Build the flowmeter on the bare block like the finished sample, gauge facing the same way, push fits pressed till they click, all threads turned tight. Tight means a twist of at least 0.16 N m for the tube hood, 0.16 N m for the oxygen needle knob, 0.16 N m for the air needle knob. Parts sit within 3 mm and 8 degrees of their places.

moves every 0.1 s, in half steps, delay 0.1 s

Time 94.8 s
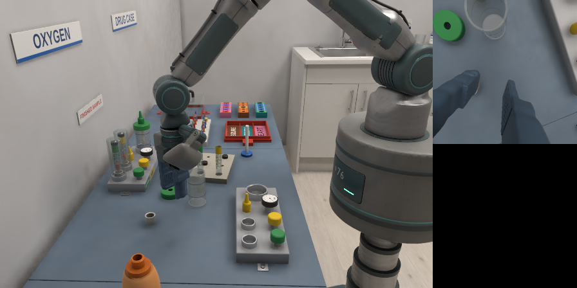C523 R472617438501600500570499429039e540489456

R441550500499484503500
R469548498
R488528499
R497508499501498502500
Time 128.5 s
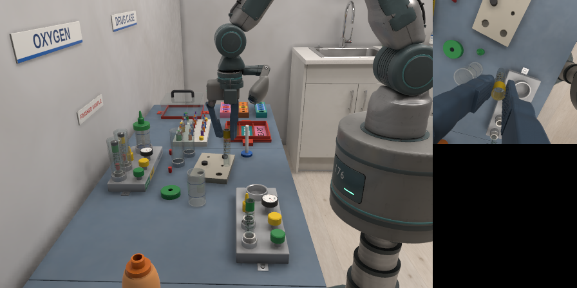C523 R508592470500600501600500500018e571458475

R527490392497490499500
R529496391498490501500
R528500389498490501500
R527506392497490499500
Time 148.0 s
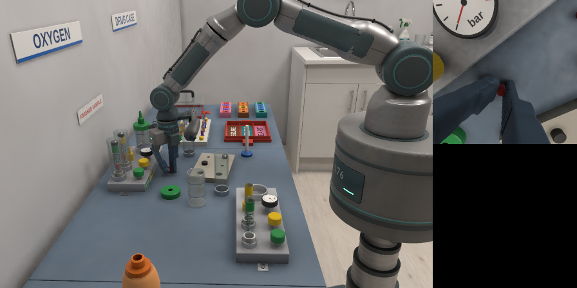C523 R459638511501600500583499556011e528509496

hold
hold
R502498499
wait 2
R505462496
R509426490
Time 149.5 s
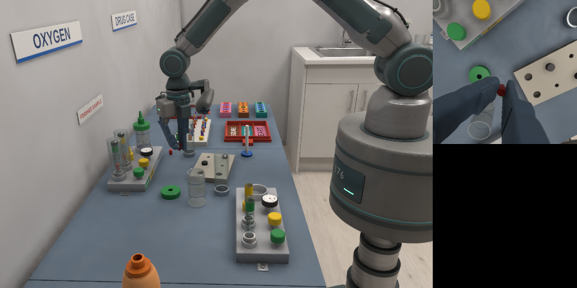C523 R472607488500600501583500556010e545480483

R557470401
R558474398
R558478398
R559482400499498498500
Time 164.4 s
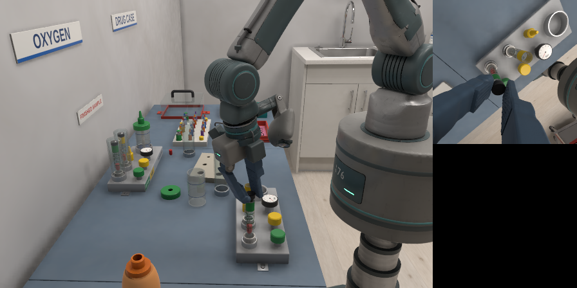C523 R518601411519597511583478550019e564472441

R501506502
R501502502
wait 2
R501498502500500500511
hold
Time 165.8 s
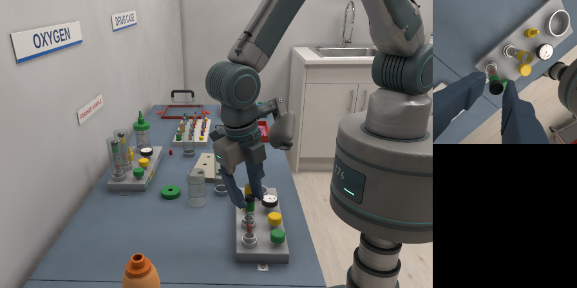C523 R518602411519597511583478550030e563472440

hold
R501474506
R497452514499500503500
R491450539
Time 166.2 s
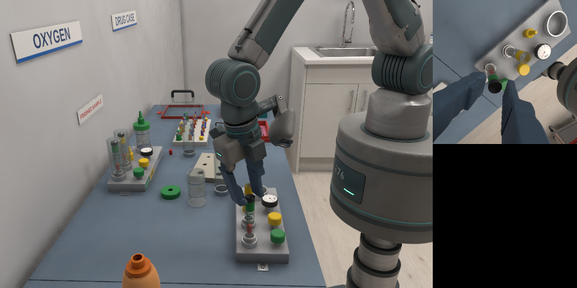C523 R518599412519597511583478550030e564471441

R483462566499502503503
R474474590499502503500
R469482603497502503506
R471488609497502503500
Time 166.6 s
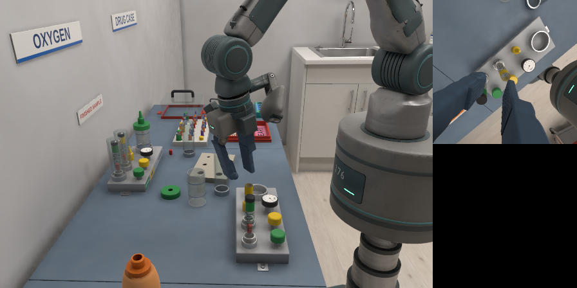C523 R514592426517598510585481550034e567466449

R469492609498504505503
R471494609500502504500
R470496607500502504504
R469498608498502505500
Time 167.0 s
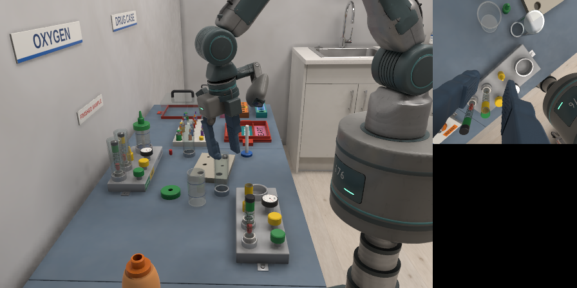C523 R507591449514599507586484548043e566463461

R469500609499502507503
R469500609501502506500
R470498607500502504504
R469500608500502504500
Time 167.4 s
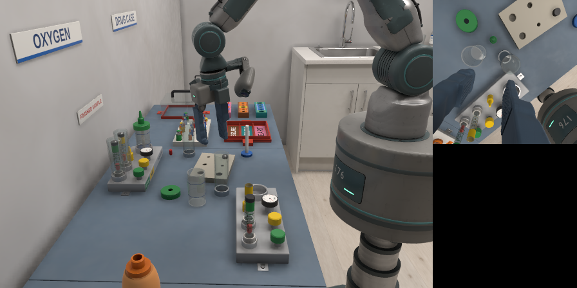C523 R500591472511599505587488547050e564463472

R469500608498502505504
R469502608498502505500
R470502607501504506500
R470504605501502506500
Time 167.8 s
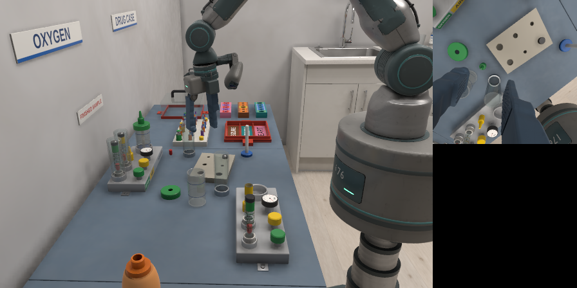C523 R493592494508600503588492546054e561465483

R470504605501502506500
R470506605500502504500
R470506605500502504503
R470508605501502506503
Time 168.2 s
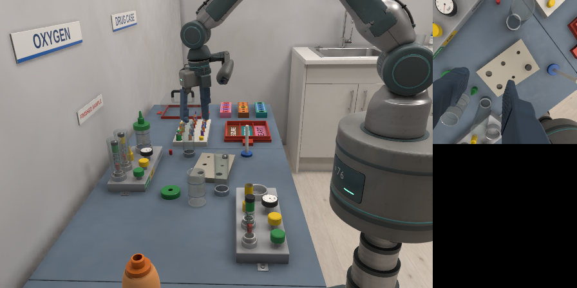C523 R487593517505600501589495544054e557470494

R470512605499504507500
R472518600
R474524590500502504500
R481528565
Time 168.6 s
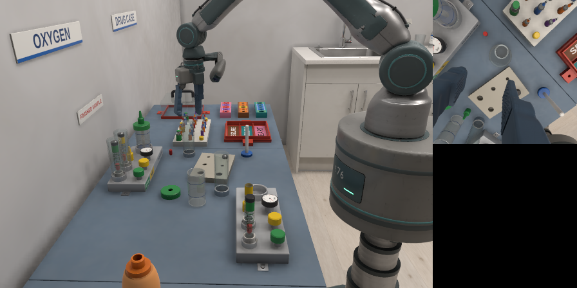C523 R480597539502600500590499543057e552477506

R489528540502502504500
R496518517
R500504504
hold
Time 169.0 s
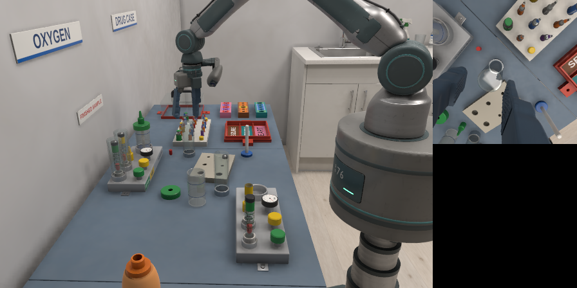C523 R478602547500600500591500542057e549484512

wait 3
R503496497
R504496494
hold
hold
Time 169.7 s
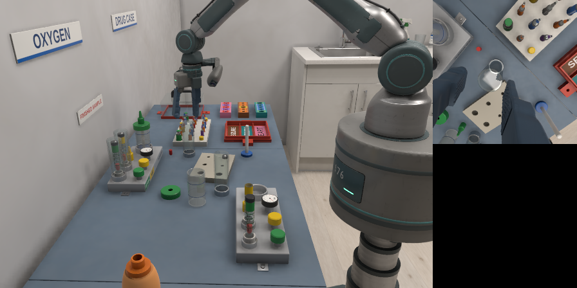C523 R478602547500600500591500542057e549484512

hold
R501518497500498500496
R500538496500498500494
R498548495
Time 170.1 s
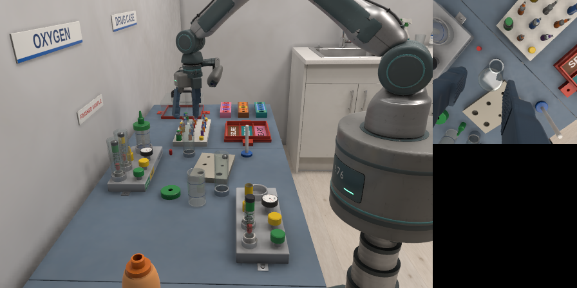C523 R478603546500600500591500542057e549484512

R497538497
R498520496
R498504496
R501496497500500500495
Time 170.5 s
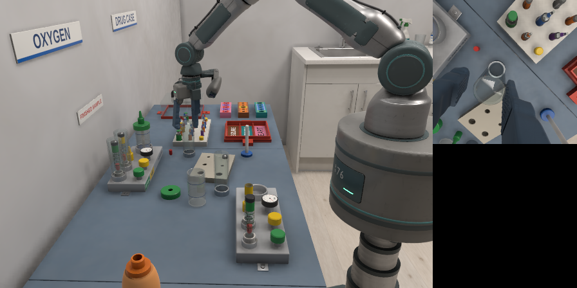C523 R477611546500600500590500543051e545489513

hold
hold
R502498499500500500492
hold
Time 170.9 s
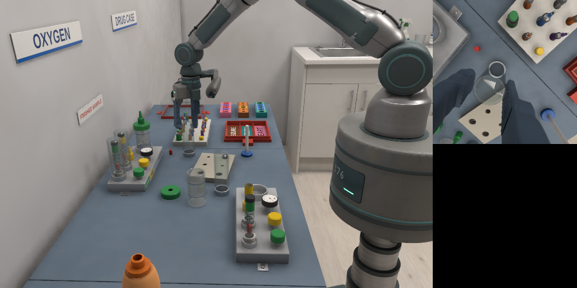C523 R476611546500600500590500543046e545489513

hold
hold
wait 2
R504464494
R506430489501496502500
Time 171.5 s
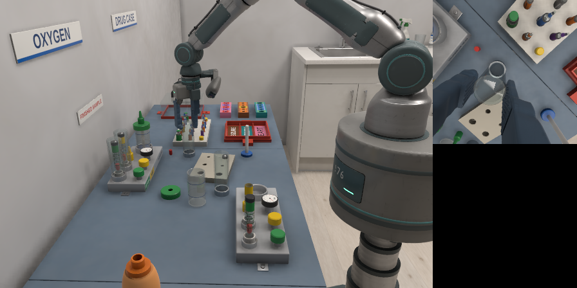C523 R476611546500600500590500543042e545489513

R510404472501490502500
R516402452500486500500
R520410432499480498500
R525422417499476498500
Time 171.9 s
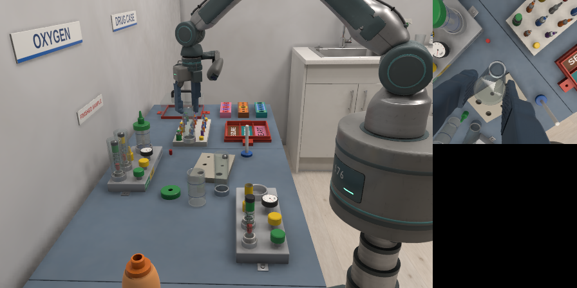C523 R478593539499600501587500550042e552479508

R528436409497472499500
R529444402498470501500
R531454397500468500500
R531460392500466500500
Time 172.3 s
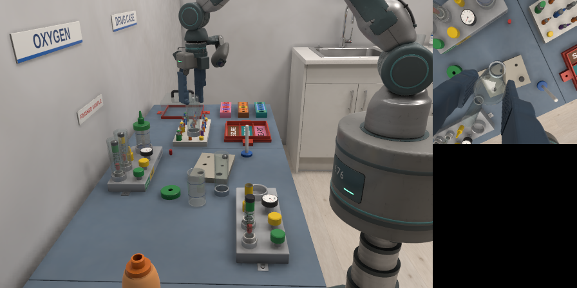C523 R484580519499600500575500566042e561467497

R533466392499466498500
R532470394497468499500
R531474392497468499500
R533478392497466499500
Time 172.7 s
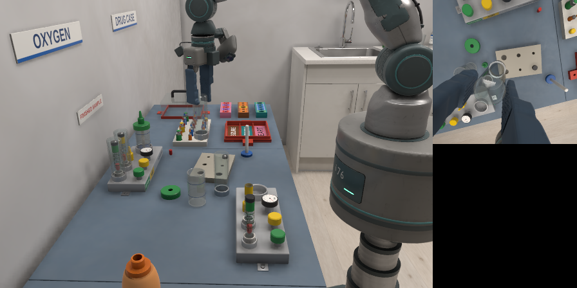C523 R490574497500600500557500582042e570460486

R534480389499466498500
R534482387500466500500
R532484388498466501500
R533488390497466499500
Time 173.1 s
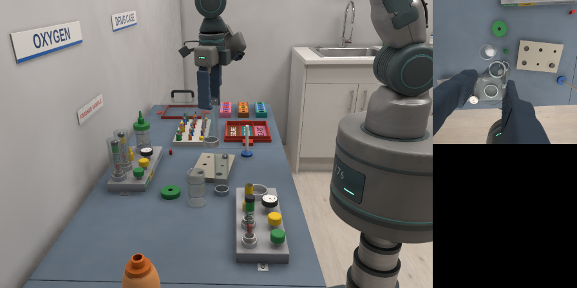C523 R497570474500600501535499594042e577455477

R533490392497466499500
R533492390497466499500
R533492390498466501500
R533492390498466501500
